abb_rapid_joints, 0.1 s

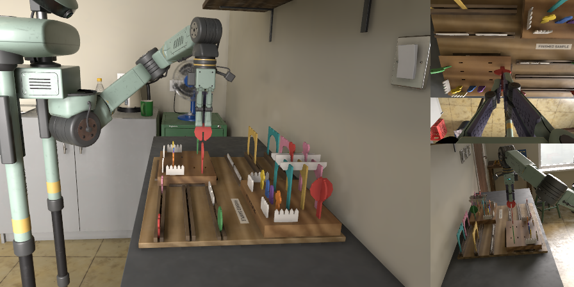R joints -51 118 63 108 54 104 -68, 601 -87 198, 0 0 -100, -1 -100 0, 3. Torso joints 600. Base. Camera 501 -1075 386, 13 96 -25, 99 -13 3
MoveAbsJ [-50.9,117.5,63.2,108.1,54.4,103.7,-67.8], vmax, fine, tool0;
g_MoveTo 3.4;
Set_torso [600.1];
Set_base [0.0,0.0,0.0];

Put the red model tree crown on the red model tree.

MoveAbsJ [-50.9,117.4,63.3,108.3,54.6,103.6,-67.8], vmax, fine, tool0;
g_MoveTo 0.0;
Set_base [-0.1,-0.2,0.0];
